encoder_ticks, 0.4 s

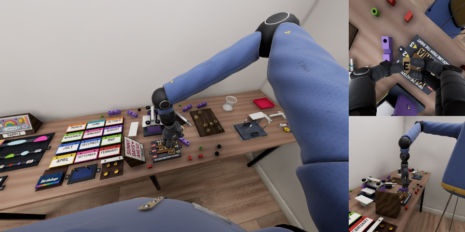R joints 102 3 -115 122 -70 -2 59, 505 80 93, 5 -12 -99, -84 53 -11, 12, tips 0 -19 158, 15 15 160, -15 15 160. Torso joints 807. Base. Camera 135 12 754, 66 12 -74, 18 -98 0
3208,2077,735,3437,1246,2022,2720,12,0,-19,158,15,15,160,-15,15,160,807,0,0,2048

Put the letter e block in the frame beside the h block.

3206,1993,734,3448,1250,2022,3143,0,0,-16,157,15,13,159,-15,13,159,807,0,0,2048
